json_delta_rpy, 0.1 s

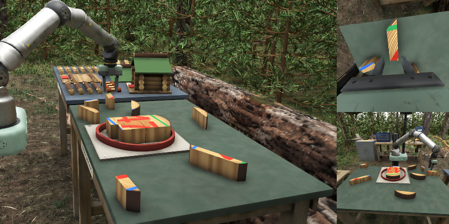R 532 432 102, -1 0 -100, 100 -3 -1, 48. Base. Camera 170 -1289 497, 35 89 -28, 93 -36 4

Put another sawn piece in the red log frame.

{"arm": {"position": {"x": 0.8, "y": 9.6, "z": -1.3}, "rotation": {"roll": -0.1, "pitch": -0.2, "yaw": -0.3}}}
